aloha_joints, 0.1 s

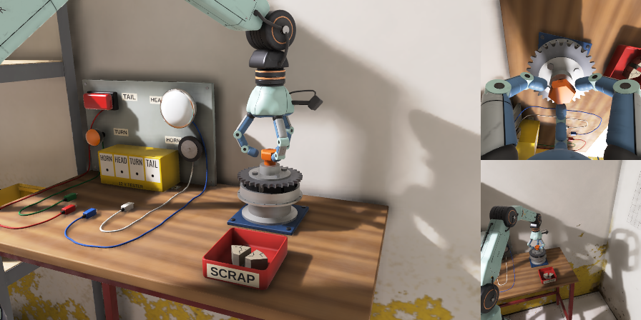R joints 15 31 77 3 62 164, 542 -142 135, 0 0 -100, -100 -1 0, 46, tips 0 -31 132, 27 16 133, -27 16 132. Torso joints 194. Camera -100 -648 365, 71 65 -28, 67 -74 -1
[0.253, 0.537, 1.349, 0.048, 1.078, 2.859, 0.33, 0.000, -0.031, 0.132, 0.027, 0.016, 0.133, -0.027, 0.016, 0.132, 0.194]

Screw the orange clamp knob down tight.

[0.253, 0.536, 1.349, 0.049, 1.077, 2.693, 0.33, 0.000, -0.031, 0.132, 0.027, 0.016, 0.133, -0.027, 0.016, 0.132, 0.194]
